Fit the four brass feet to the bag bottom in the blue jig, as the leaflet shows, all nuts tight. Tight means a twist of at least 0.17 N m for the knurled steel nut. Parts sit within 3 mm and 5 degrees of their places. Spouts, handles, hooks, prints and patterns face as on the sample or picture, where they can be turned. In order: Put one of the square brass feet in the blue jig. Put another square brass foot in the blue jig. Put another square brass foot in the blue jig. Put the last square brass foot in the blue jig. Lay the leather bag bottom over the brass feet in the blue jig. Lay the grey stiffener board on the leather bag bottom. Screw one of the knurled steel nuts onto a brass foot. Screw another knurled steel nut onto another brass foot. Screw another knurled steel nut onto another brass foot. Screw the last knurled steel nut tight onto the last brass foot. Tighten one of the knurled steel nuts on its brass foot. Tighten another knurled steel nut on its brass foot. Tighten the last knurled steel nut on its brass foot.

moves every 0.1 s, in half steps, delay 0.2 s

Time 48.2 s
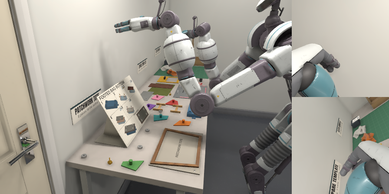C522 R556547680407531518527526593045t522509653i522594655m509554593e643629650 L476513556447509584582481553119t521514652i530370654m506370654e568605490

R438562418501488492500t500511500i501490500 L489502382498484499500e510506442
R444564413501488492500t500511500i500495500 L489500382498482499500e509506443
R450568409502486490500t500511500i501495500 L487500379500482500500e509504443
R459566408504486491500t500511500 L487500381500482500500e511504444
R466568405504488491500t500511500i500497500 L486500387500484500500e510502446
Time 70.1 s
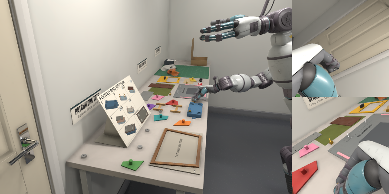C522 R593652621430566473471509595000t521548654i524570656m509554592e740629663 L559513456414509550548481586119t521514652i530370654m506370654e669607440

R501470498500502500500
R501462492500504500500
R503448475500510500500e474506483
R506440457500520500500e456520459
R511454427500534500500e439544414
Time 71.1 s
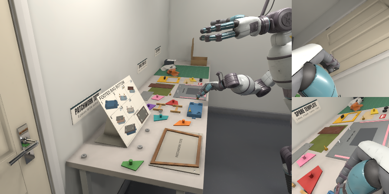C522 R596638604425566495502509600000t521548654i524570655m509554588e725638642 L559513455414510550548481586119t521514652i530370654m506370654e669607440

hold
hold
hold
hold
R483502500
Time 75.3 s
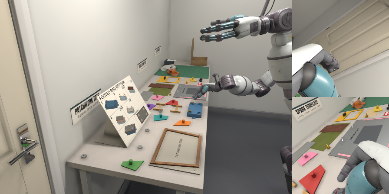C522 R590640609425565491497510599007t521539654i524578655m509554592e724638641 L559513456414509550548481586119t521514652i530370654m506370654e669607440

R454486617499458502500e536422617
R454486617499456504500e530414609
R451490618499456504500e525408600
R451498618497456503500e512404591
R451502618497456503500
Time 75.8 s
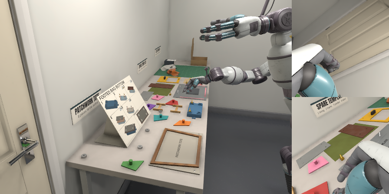C522 R578638636432565465462509592007t521539654i524578655m509554592e731620669 L559513456414509550548481586119t521514652i530370654m506370654e669607440

R455502609497460503500
R462500592499468504500
R469502578499472502500
R472506571499476502500e466454515
R470508572499478502500e463480496
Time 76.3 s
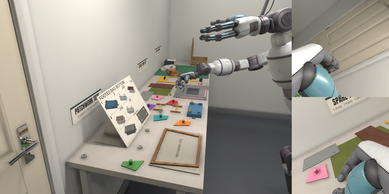C522 R567640660447563443433510573007t521539654i524578655m509554593e729598687 L559513456414510550548481586119t521514652i530370654m506370654e669607440

R471516568499480502500
R474518561499484502500
R480518546499488502500
R489512523
R494504509502498501500
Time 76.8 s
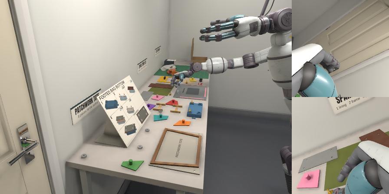C522 R561643677458562433420510559007t521539654i524578655m509554593e719593685 L559513456414510550548481586119t521514652i530370654m506370654e669607440

R499498502
hold
R501502498
R495508490
R487516478
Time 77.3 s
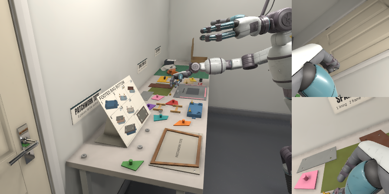C522 R560644679459562433419510558007t521539654i524578655m509554593e716594683 L559513456414509550548481586119t521514652i530370654m506370654e669607440

R481522467
R478526463
R480524469
R485518473
R487514478
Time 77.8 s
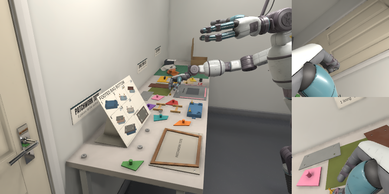C522 R556649672460562433419510558007t521539654i524578655m509554593e713597680 L559513456414510550548481586119t521514652i530370654m506370654e669607440

R488514480
R488514480
R490512483
R492506488
hold
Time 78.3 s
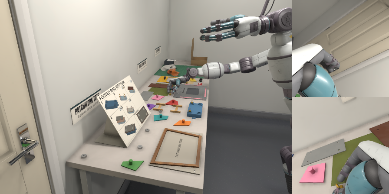C522 R552652666460562433419510558007t521539654i524578655m509554593e709599676 L559513456414509550548481586119t521514652i530370654m506370654e669607440

R500500500
hold
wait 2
Rt500504500i500496500
Rt500506500i501494500
Rt500506500i501494500
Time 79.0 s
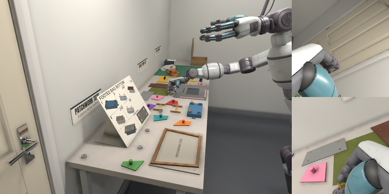C522 R552653665459562433419510558007t521539654i524578655m509554593e708600675 L559513456414509550548481586119t521514652i530370654m506370654e669607440

Rt500506500i501494500
Rt500506500i501494500
Rt500506500i501494500
Rt500503499i500497499
R498500499i500497498m500500498
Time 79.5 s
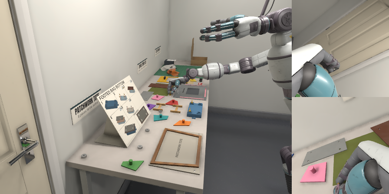C522 R552653665459562433419510558000t522547654i525569656m509554593e708600675 L559513456414509550548481586119t521514652i530370654m506370654e669607440

Rm500500496
hold
Rm500500497
hold
R500494500
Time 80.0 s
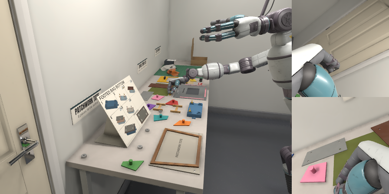C522 R552653665459562433419510558000t521548654i525569655m509554589e708600675 L559513456414509550548481586119t521514652i530370654m506370654e669607440

R500484500
R501474498e504482517
R503468493e509480521
R507462488e512482520
R507458483
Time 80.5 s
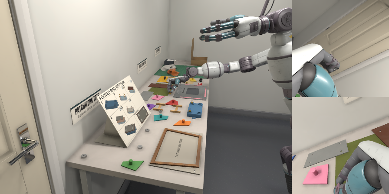C522 R552649665459562433419510558000t521548654i525569655m509555588e708598677 L559513456414509550548481586119t521514652i530370654m506370654e669607440

R506464485
R504484491
hold
hold
hold
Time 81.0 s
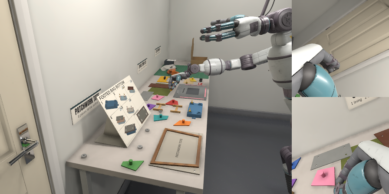C522 R553642662459562433419510558000t521548654i525569655m509554587e711595680 L559513456414509550548481586119t521514652i530370654m506370654e669607440

hold
R508492480
R519486458
R532482431
R542480409500502500500
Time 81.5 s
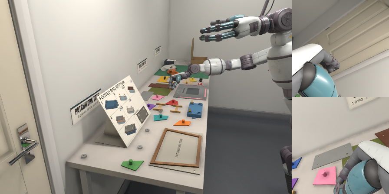C522 R554641659459562433419510558000t521548654i525569655m509555587e712595681 L559513456414509550548481586119t521514652i530370654m506370654e669607440

R550480391
R552484385
R552486383e527528496
R551490380498500499500e521532489
R551494382
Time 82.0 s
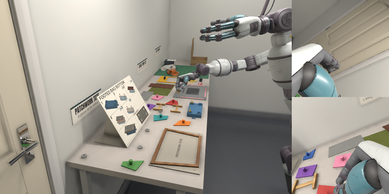C522 R566636634458562434420509559000t521548654i525569655m509555587e721598684 L559513456414509550548481586119t521514652i530370654m506370654e669607440

R553498381
R553502381500500500500
R553506381e509552461
R551510382e506552457
R549510386e504552452
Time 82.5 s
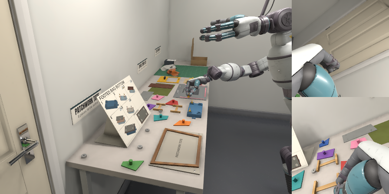C522 R580635603457562434421509560000t521548654i525569655m509555587e726609677 L559513456414509550548481586119t521514652i530370654m506370654e669607440

R547516396e505552450
R539518412500500500500e505544455
R531522433e505536461
R521518452e503526471
R512514475
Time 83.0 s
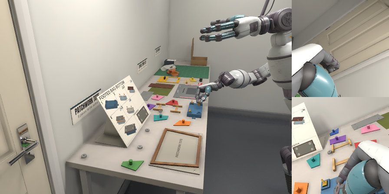C522 R592639577457562434421509561000t521548654i525569655m509554587e728623665 L559513456414509550548481586119t521514652i530370654m506370654e669607440

R504506491
hold
hold
R492502488
R482502474
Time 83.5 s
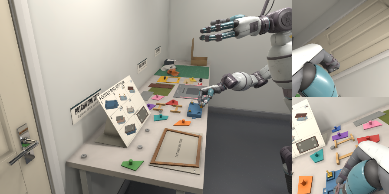C522 R594640572457562434421509561000t521548654i525569655m509554587e729626661 L559513456414509550548481586119t521514652i530370654m506370654e669607440

R478502463
R476502463
R479504470498502499500
R487508480
R494510489500500500500e492502493
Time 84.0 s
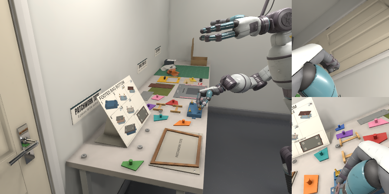C522 R589641565457562434421509560000t521548654i525569655m509555587e724629655 L559513456414510550548481586119t521514652i530370654m506370654e669607440

R497512497
R500512500
R502514501
R500512500
R500512500
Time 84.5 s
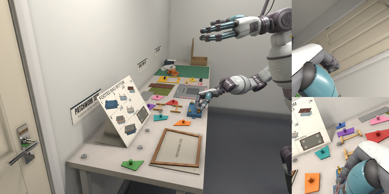C522 R588644563457562434421510561000t521548654i525569655m509554587e722631652 L559513456414510550548481586119t521514652i530370654m506370654e669607440

hold
hold
hold
R500492500
R500478504
R500468522t501503499
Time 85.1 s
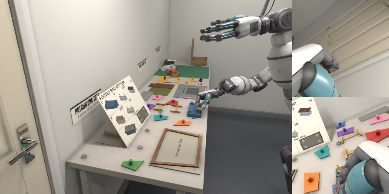C522 R588645563457561434421509561000t522547654i525568655m509554587e723631652 L559513456414509550548481586119t521514652i530370654m506370654e669607440

R501472541t500502499e502474537
R501494558e512470546
R499514562
R500526543
R501526520
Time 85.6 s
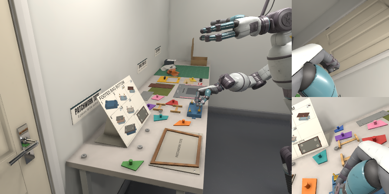C522 R588640570457562434421509561000t522549653i525567654m509554587e723627658 L559513456414509550548481586119t521514652i530370654m506370654e669607440

R501522503
R500516500
R500510500
R500504500
hold
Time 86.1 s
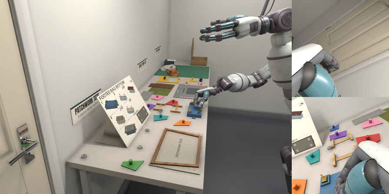C522 R588646576457562434421510561000t522549653i525567654m509554587e727626661 L559513456414509550548481586119t521514652i530370654m506370654e669607440

hold
hold
Rt500498500i500501500m500500501
Rt500493500i499507500m500500503
Rt500491500i499510500m500500505
Rt500492501
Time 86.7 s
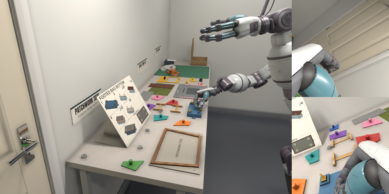C522 R588646576457562434421510561000t522548653i525568654m509554588e727627661 L559513456414509550548481586119t521514652i530370654m506370654e669607440

hold
Rt500498500
hold
R501500503
R508492512
R515484523
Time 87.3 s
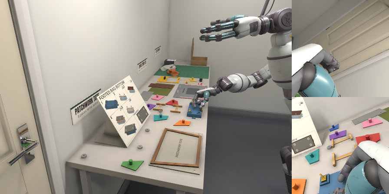C522 R588646576457562434421510561007t522539653i524577654m509554593e727627661 L559513456414509550548481586119t521514652i530370654m506370654e669607440

R521478530
R522476532e515472538
R520464538503498497500
R519454540504496495500
R517468534504494495500
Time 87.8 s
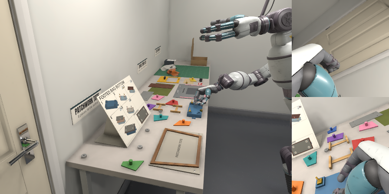C522 R592643582457562434421510561007t522539653i524577654m509554593e731623667 L559513456414509550548481586119t521514652i530370654m506370654e669607440

R514494525504494495500
R508504514
hold
hold
hold
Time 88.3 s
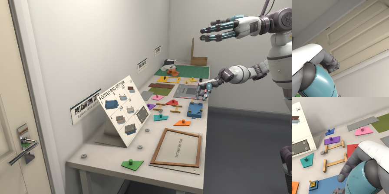C522 R596637589461565435419510558007t522539653i524577654m509554593e732614676 L559513456414509550548481586119t521514652i530370654m506370654e669607440

R504508489500498504500t500496500i499504500
R509516478499496508500
R513524466497492512500
R515524463499492514500t500499500
R514526465499492514500
R511520472497494512500e518518486
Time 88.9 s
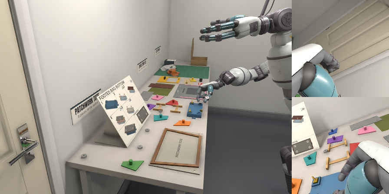C522 R597640585460563433417507556012t521535653i523581654m509555593e735617674 L559513456414509550548481586119t521514652i530370654m506370654e669607440

R506512485
hold
hold
hold
R490506487
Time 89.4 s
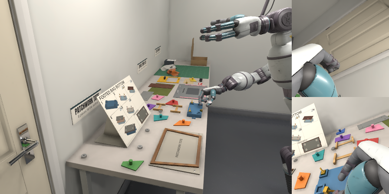C522 R600644579458559431415500552012t521535653i523581654m509555593e738621670 L559513456414509550548481586119t521514652i530370654m506370654e669607440

R481512477
R479516470500498500500
R481514473
R484514476
R487512478
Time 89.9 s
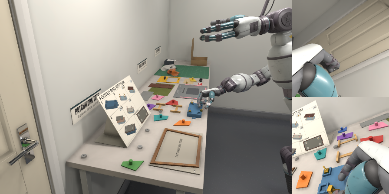C522 R596646575459559430414501551012t521535653i523581654m509555593e735624667 L559513456414510550548481586119t521514652i530370654m506370654e669607440

R488510480
R490510483
R494506489
hold
hold
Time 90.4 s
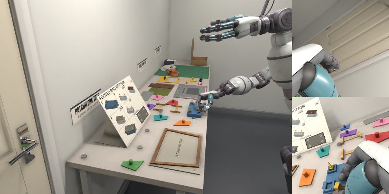C522 R593649569459559430414501551012t521535653i523581654m509555593e732628661 L559513456414509550548481586119t521514652i530370654m506370654e669607440

Rt500501500
Rt500505500i500497500
hold
Rt500504500
Rt500504500i500497500
Ri500497500
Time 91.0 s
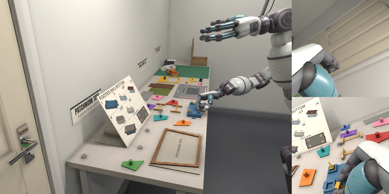C522 R593649570459559431414500551007t522539653i523579654m509555593e732628660 L559513456414509550548481586119t521514652i530370654m506370654e669607440

Rt500504500i501497500
Rt500504500i501496500
Rt500501499i500498499
R498500499t500504498i500495498m500500497
Ri500496499m500499496
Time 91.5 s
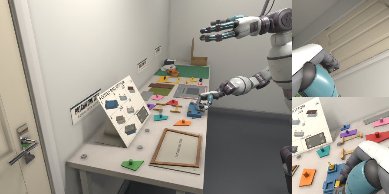C522 R593649570459559431414500551002t522543654i524576655m509555593e732628660 L559513456414509550548481586119t521514652i530370654m506370654e669607440

Rt500502500i500499500m500500496
Rm500500496
hold
Rt500503499i500498499m500500498
hold
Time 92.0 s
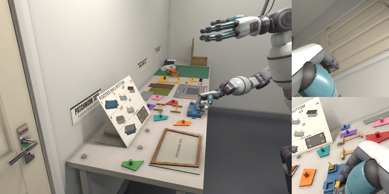C522 R593649569459559430414500551003t521542653i524576655m509555587e732628660 L559513456414509550548481586119t521514652i530370654m506370654e669607440

R500498500
R500488500
R500476500
R497464501509498495500e471474519
R495462502520496488500e450458528
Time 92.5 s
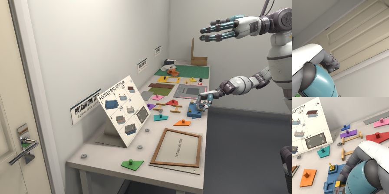C522 R593648569459559430414500551002t521543653i524576654m509555586e732628660 L559513456414509550548481586119t521514652i530370654m506370654e669607440

R489464506535492482500
R488474504546490475500t501504499i500496499m500500499
R485480505553488474500m500500498
R486486503554488472500t502505499i501495499m500500497
R486490503556488473500i501495499m500500497e398448475
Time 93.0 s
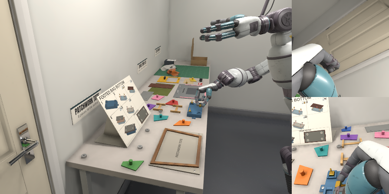C522 R591640571472580448412499547002t521543653i524576654m509555585e717618665 L559513456414509550548481586119t521514652i530370654m506370654e669607440

R487490501556488473500t501506499i501494499m500501497e400450465
R487494499557488475500m500501497e404456456
R487496499556488477500e410460450
R487498499558488478500t501506498m500500498e414460445
R487498499557490480500e420458441
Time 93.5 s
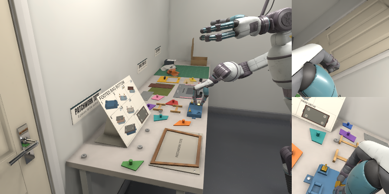C522 R589639574495600492407499536002t522543653i524575655m509556580e693606658 L559513456414510550548481586119t521514652i530370654m506370654e669607440

R488502497559490480500
R488506497557488480500
R489516500554488483500
R491522501546490486500
R495516502528496494500
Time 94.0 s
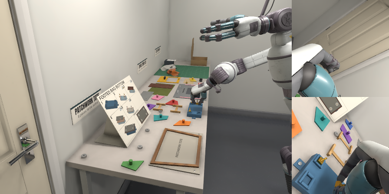C522 R586640577511590542404500527002t522543653i524575655m509556579e673596643 L559513456414510550548481586119t521514652i530370654m506370654e669607440

R497506501510498497500
Rt501505499i501495499
Rt500503499i500497499m500500501
Rm500499503
Ri500497499m500499504
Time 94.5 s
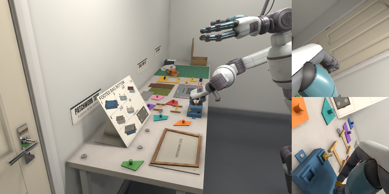C522 R586642578514581557403500523002t522543653i524576655m509556579e668594636 L559513456414509550548481586119t521514652i530370654m506370654e669607440

Rm500500504
R501502498
hold
hold
hold
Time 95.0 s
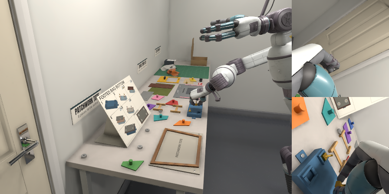C522 R586642578514581557403500523002t522543653i524576655m509555584e668594636 L559513456414509550548481586119t521514652i530370654m506370654e669607440

R498514499
R498528499e501504498
R500532500
R499520502
R500512500
hold
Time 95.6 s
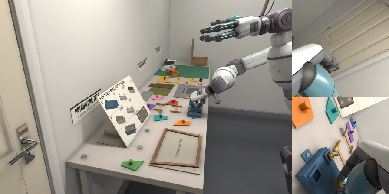C522 R585647578514581557403500523002t522543653i524576655m509555584e668595636 L559513456414510550548481586119t521514652i530370654m506370654e669607440

hold
hold
Rt500502500i500498500m500500501
Rt500501500i500499500
Rt500500499i500501500m500500499
Rt500500499m500500499
